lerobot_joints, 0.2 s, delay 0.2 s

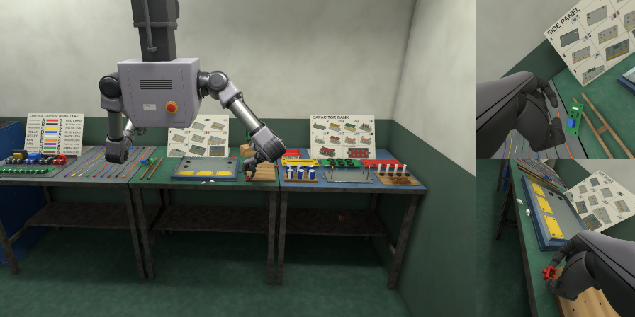R joints -32 41 114 64 -46 -47, 289 -344 825, 3 4 -100, 66 75 5, 8, tips 15 30 124, 22 61 125, 5 44 63, -12 42 56, -28 40 51. L joints 3 12 124 10 -90 7, 460 309 1007, 0 0 -100, -100 0 0, 9, tips 15 -30 108, 22 -63 110, 5 -44 74, -11 -40 66, -27 -38 59. Torso joints 552. Base. Camera -1226 -388 1599, 91 6 -40, 6 -100 -1
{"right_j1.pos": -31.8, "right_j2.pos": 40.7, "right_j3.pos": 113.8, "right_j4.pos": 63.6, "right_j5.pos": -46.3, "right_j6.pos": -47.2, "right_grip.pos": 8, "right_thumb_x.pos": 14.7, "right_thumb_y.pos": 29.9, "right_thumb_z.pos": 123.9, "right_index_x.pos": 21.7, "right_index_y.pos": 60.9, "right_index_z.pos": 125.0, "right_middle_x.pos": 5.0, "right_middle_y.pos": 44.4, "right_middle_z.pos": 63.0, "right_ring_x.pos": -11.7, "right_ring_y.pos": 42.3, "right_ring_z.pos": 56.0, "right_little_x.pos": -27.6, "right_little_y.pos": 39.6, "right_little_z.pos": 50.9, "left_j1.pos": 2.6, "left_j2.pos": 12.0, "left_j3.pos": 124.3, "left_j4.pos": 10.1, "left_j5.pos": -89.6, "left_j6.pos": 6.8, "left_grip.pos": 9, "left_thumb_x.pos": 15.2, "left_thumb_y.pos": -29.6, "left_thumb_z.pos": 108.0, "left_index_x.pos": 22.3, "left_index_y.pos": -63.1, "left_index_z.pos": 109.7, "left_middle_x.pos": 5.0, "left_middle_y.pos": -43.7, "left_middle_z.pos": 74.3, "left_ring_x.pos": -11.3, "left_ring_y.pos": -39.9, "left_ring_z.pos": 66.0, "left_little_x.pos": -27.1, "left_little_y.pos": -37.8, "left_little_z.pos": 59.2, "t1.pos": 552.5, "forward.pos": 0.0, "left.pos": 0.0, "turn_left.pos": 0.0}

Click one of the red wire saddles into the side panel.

{"right_j1.pos": -28.7, "right_j2.pos": 40.1, "right_j3.pos": 113.3, "right_j4.pos": 61.2, "right_j5.pos": -47.2, "right_j6.pos": -42.3, "right_grip.pos": 0, "right_thumb_x.pos": 18.1, "right_thumb_y.pos": 43.1, "right_thumb_z.pos": 119.9, "right_index_x.pos": 20.7, "right_index_y.pos": 48.3, "right_index_z.pos": 120.2, "right_middle_x.pos": 5.0, "right_middle_y.pos": 44.6, "right_middle_z.pos": 62.9, "right_ring_x.pos": -11.6, "right_ring_y.pos": 42.5, "right_ring_z.pos": 55.6, "right_little_x.pos": -27.4, "right_little_y.pos": 39.8, "right_little_z.pos": 50.6, "left_j1.pos": 2.9, "left_j2.pos": 11.9, "left_j3.pos": 124.2, "left_j4.pos": 10.0, "left_j5.pos": -89.6, "left_j6.pos": 6.7, "left_grip.pos": 9, "left_thumb_x.pos": 15.1, "left_thumb_y.pos": -29.4, "left_thumb_z.pos": 108.0, "left_index_x.pos": 22.5, "left_index_y.pos": -62.2, "left_index_z.pos": 109.6, "left_middle_x.pos": 5.0, "left_middle_y.pos": -43.7, "left_middle_z.pos": 74.5, "left_ring_x.pos": -11.3, "left_ring_y.pos": -39.9, "left_ring_z.pos": 66.1, "left_little_x.pos": -27.2, "left_little_y.pos": -37.1, "left_little_z.pos": 58.8, "t1.pos": 552.4, "forward.pos": -0.1, "left.pos": 0.1, "turn_left.pos": 0.0}
